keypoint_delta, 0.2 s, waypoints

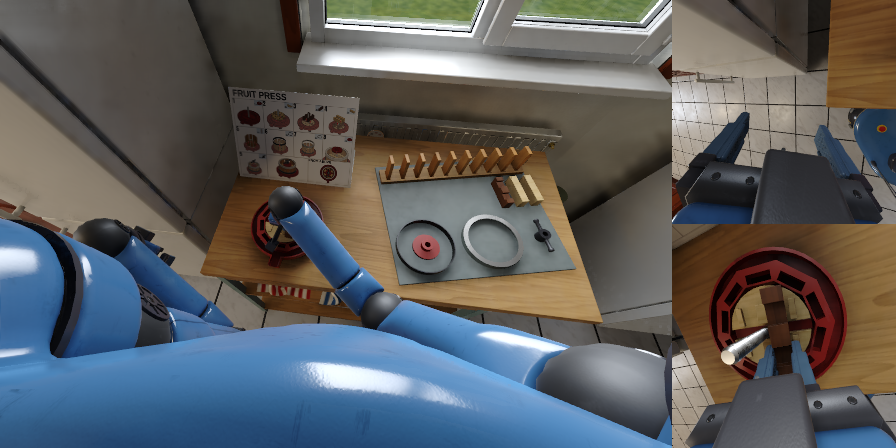R -137 698 367, -12 96 24, 96 17 -20, 23. L -476 618 252, -30 92 27, 87 38 -32, 94. Base. Camera 785, 0 88 48, 100 0 0

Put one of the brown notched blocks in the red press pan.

R499502499524502498479495506 L500500500 B500500500
